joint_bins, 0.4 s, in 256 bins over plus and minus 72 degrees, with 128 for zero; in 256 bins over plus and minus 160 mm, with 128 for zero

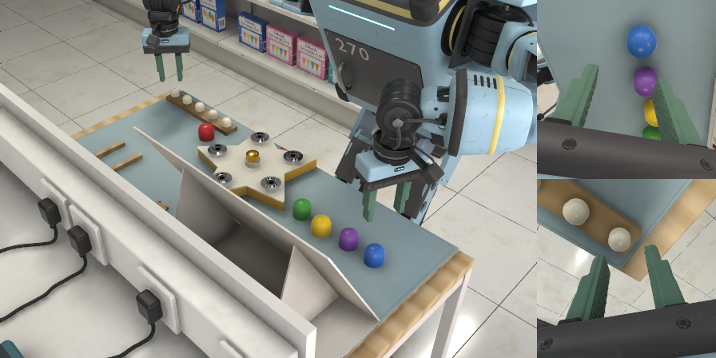R joints 138 91 -116 126 -92 87 -13, 355 -434 78, 0 1 -100, 74 -67 0, 34. L joints 126 61 -99 120 94 -87 -54, 432 283 118, 0 0 -100, 92 -39 1, 51. Torso joints 415. Base. Camera 1117 694 809, -55 -56 -62, -71 71 -1

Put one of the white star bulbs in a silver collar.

121 125 124 129 122 119 132 79 128 128 128 128 128 128 128 119 128 128 128 128
